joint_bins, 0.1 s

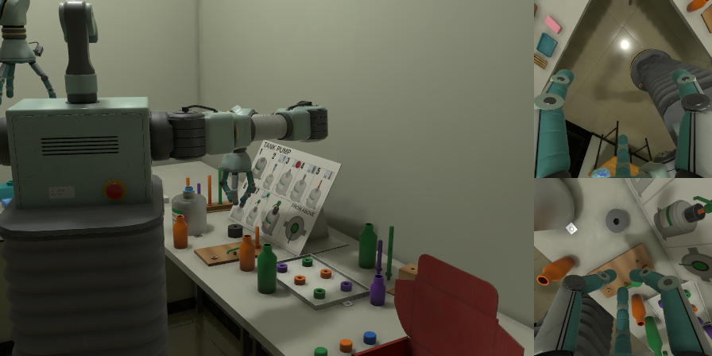R joints 87 68 -94 110 -124 101 -35, 434 -385 149, 0 0 -100, -71 -71 -1, 23, tips 0 -20 146, 17 10 146, -17 10 146. L joints 130 40 -92 101 -105 135 -75, 406 200 473, 0 0 -100, 0 -100 0, 142, tips 0 82 147, 71 -41 147, -71 -41 147. Torso joints 383. Base. Camera -1294 -147 687, 95 -18 -26, -19 -98 1

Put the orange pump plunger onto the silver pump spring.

124 138 127 132 128 122 126 42 128 128 128 128 128 128 128 128 128 128 128 128 128 128 128 128 255 128 128 128 128 128 128 128 128 128 128 128 128 128
